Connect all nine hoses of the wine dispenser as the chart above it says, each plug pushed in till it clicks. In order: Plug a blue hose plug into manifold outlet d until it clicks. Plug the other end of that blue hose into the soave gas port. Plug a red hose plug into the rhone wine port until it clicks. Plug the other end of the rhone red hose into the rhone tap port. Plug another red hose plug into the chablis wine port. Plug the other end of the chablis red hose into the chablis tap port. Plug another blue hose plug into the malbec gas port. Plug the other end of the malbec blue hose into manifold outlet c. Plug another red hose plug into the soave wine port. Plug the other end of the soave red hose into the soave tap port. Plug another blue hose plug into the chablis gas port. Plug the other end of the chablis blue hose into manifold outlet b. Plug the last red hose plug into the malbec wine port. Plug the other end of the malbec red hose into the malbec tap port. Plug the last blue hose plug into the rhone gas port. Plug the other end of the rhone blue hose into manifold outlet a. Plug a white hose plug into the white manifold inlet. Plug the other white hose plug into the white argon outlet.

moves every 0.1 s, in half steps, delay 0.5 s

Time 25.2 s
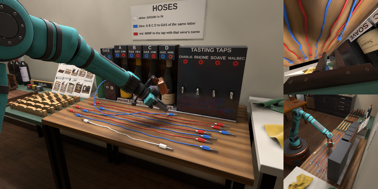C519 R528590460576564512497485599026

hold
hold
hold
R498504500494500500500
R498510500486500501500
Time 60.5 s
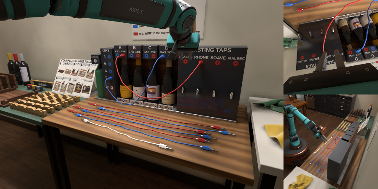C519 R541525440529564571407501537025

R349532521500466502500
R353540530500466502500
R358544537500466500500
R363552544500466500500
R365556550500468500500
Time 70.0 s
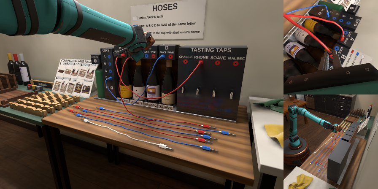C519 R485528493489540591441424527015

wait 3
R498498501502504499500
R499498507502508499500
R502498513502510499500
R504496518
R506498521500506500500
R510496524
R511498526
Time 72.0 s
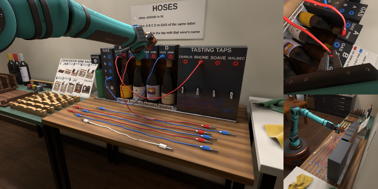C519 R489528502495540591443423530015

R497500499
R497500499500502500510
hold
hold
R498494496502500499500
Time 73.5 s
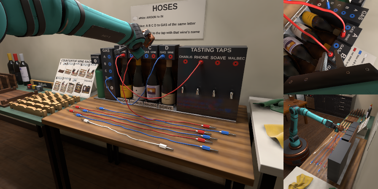C519 R486526498498544590437430533025

R558516357484534482500
R574526362485540484500
R582536365485542486500
R591546374486542486500
R597556384485542487500
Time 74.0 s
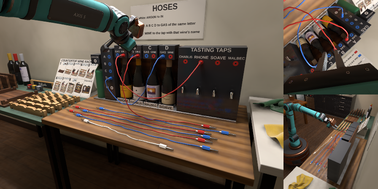C519 R482521470515555582426452547025

R603568396484542488500
R608578409484542488500
R611586421483542489500
R612590429482542490500
R612592435484542492500
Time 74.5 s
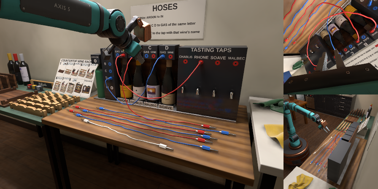C519 R497527443541560569437464569025

R613592436483540493500
R613594435483540494500
R611594436483540493500
R610594436483540494500
R611592437483540495500
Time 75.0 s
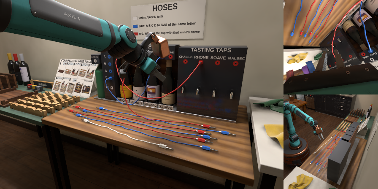C519 R519544426562563547457477587025

R612594447482540498500
R612596462482540499500
R605592498486540498500
R596588535490540499500
R584578574494538500500
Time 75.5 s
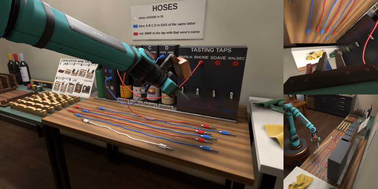C519 R541563413574564522481489598025

R571572598496534500500
R560564608498530500500
R553556605500526498500
R544544587500522498500
R535534568500518498500
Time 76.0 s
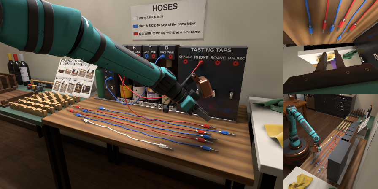C519 R562581411576565495508498600025

R521520546
R512512528500506500500
R504504513
R502500506
hold
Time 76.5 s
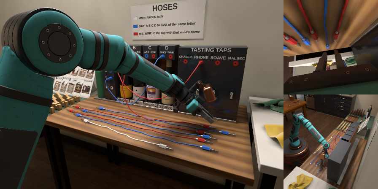C519 R574594431573565479527500596025

hold
hold
hold
hold
R486500502500508500500
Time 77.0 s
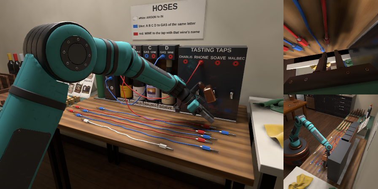C519 R577596436573565476531500595025

R477504506499516498500
R467512509499522498500
R465518509499522498500
R473526507500516500500
R482528504500510500500
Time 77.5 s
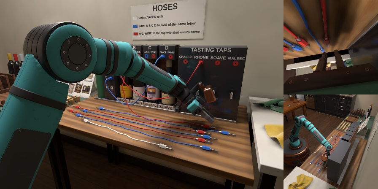C519 R577596436572565476532500595025

R491530500
R496526500
R497518499
hold
hold
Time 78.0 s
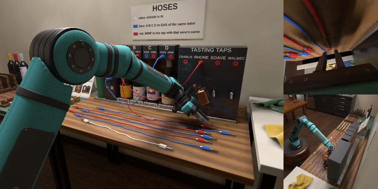C519 R571600438569564467543500590025

hold
R497498499500500500476
hold
hold
hold
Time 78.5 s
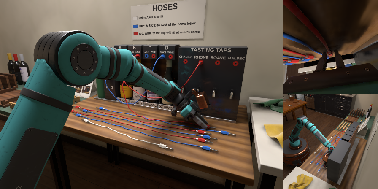C519 R571604438569564466544500590025

R498482496
R496458491
R486430476502494499500
R473410453502488499500
R462404432502480499500
R453406414500474500500
R451412406500470500500
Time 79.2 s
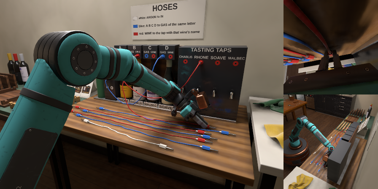C519 R571604438569564466544500590015

R447414402500470500500
R446412406500468500500
R443408416500464500500
R444406439500460500500
R446408473500456500500
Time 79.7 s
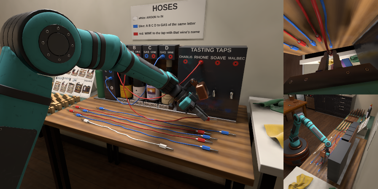C519 R566589428572564473536499593015

R451412508500454500500
R454416533500452500500
R456418544500452500500
R457416549500450500500
R457416551502450500500
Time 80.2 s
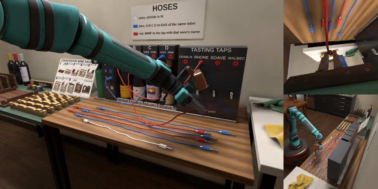C519 R556571411576564491513500599015

R457416550502450500500
R457418550502452501500
R459418551500452500500
R465424557501452498500
R470432563503452499500
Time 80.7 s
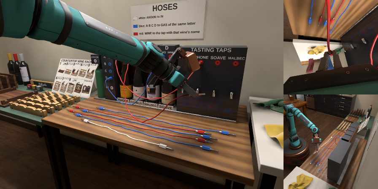C519 R546555416575564515480500598015

R482444573503452499500
R492458582502454501500
R505472593503454500500
R518486602503456500500
R528496606503460500500
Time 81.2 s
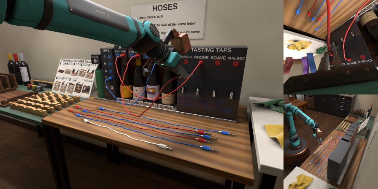C519 R538539426566564539449501586015

R535508607502464499500
R534512597502470499500
R529512580502476499500
R521508555503482501500
R512504537503488501500
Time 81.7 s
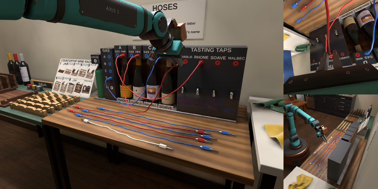C519 R537531443550564558424500565015

R507502521
hold
hold
hold
hold
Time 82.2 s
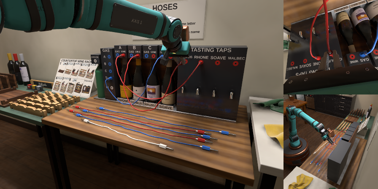C519 R544533461538563568413500549015

hold
hold
R502498508501498497500
R507498517
R511498526
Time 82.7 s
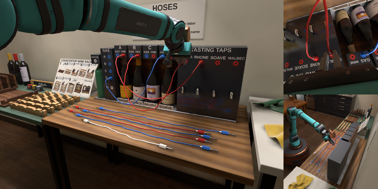C519 R545534464536563569411500546015

R513498529502498499500
R513496529
R513496529
R513498529
R513496531
